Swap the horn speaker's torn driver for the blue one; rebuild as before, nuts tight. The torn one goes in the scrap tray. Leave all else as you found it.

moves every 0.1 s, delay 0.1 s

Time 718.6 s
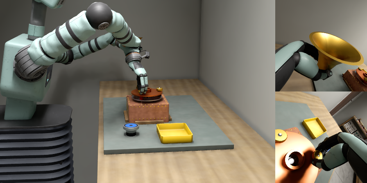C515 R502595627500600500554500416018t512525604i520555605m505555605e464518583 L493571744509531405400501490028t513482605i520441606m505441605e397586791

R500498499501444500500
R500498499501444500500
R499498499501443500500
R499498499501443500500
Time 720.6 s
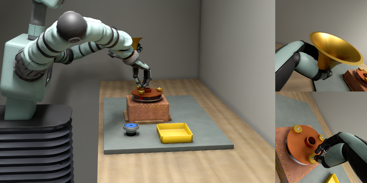C515 R502590627500600500586500551004t513532604i520550605m505548605e449526551 L493572744509531405400500490028t513482605i520441606m505441605e397586791

Rt500504500i500496500m500495500
Rt500504500i500496500
R499499499500506500500t500495500i500504500m500506500
R499499499500524500500t500488500i500510500m500513500
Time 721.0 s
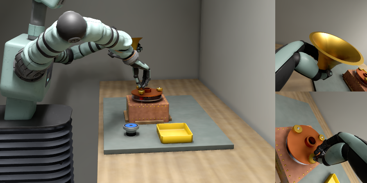C515 R502590627500600500587500550000t513535605i520545605m505543606e449526552 L493571744509531405400500490028t513482605i520441606m505441605e397586791

R499499500500540500500t500483500i500515500m500517500
R499499501500546500500i500512500
R499499501500548500500
R499498500500548500500e518483544
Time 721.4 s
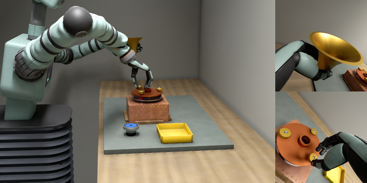C515 R502591627499600500600501493028t513519605i520559605m506560605e456520564 L493571744509531405400500490028t513482605i520441606m505441605e397586791

R499499499499548500500
R498499499499548499500
R498499499499547499500
R499499499500547500500
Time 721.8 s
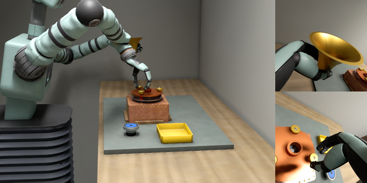C515 R502591627500600500569500428031t513518605i520561605m506561605e462516582 L493572744509531405400500490028t513482605i520441606m505441605e397586791

R499499499500547500500
R499499499500547500500
R499499499500547500500
R499500499500547500500
